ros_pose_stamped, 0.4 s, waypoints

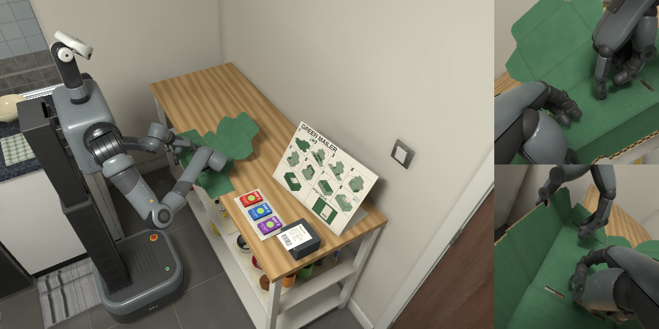R 463 -106 866, 2 8 -100, 16 98 8, 0, tips 35 78 95, 30 111 120, 6 40 65, -13 37 60. L 398 15 899, 0 -1 -100, -100 -5 0, 71, tips 16 1 123, 27 -87 125, 6 -87 125, -16 -87 121. Base. Camera 48 -1223 2113, 34 62 -71, 87 -49 0
right_pose: {position: {x: 0.4626, y: -0.1059, z: 0.8660}, orientation: {x: 0.079, y: 0.996, z: 0.038, w: 0.005}}
right_gripper: {position: 0.0000}
right_thumb: {thumb_x: 0.0353, thumb_y: 0.0776, thumb_z: 0.0945}
right_index: {index_x: 0.0296, index_y: 0.1111, index_z: 0.1200}
right_middle: {middle_x: 0.0056, middle_y: 0.0404, middle_z: 0.0649}
right_ring: {ring_x: -0.0130, ring_y: 0.0372, ring_z: 0.0596}
left_pose: {position: {x: 0.3984, y: 0.0152, z: 0.8994}, orientation: {x: 0.723, y: -0.691, z: 0.004, w: 0.004}}
left_gripper: {position: 0.0710}
left_thumb: {thumb_x: 0.0156, thumb_y: 0.0006, thumb_z: 0.1229}
left_index: {index_x: 0.0272, index_y: -0.0868, index_z: 0.1249}
left_middle: {middle_x: 0.0056, middle_y: -0.0870, middle_z: 0.1246}
left_ring: {ring_x: -0.0162, ring_y: -0.0871, ring_z: 0.1210}
base: {forward: 0.0000, left: 0.0000, turn_left: 0.000}

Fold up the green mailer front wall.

right_pose: {position: {x: 0.4605, y: -0.1080, z: 0.8575}, orientation: {x: 0.074, y: 0.997, z: 0.022, w: 0.001}}
right_thumb: {thumb_x: 0.0352, thumb_y: 0.0776, thumb_z: 0.0945}
right_index: {index_x: 0.0287, index_y: 0.1027, index_z: 0.1230}
right_middle: {middle_x: 0.0056, middle_y: 0.0404, middle_z: 0.0648}
right_ring: {ring_x: -0.0129, ring_y: 0.0373, ring_z: 0.0595}
left_pose: {position: {x: 0.4185, y: 0.0141, z: 0.8975}, orientation: {x: 0.714, y: -0.683, z: -0.105, w: 0.113}}
left_gripper: {position: 0.0567}
left_thumb: {thumb_x: 0.0186, thumb_y: -0.0105, thumb_z: 0.1239}
left_index: {index_x: 0.0272, index_y: -0.0890, index_z: 0.1249}
left_middle: {middle_x: 0.0056, middle_y: -0.0893, middle_z: 0.1247}
left_ring: {ring_x: -0.0162, ring_y: -0.0893, ring_z: 0.1211}
base: {forward: 0.0001, left: 0.0000, turn_left: 0.000}
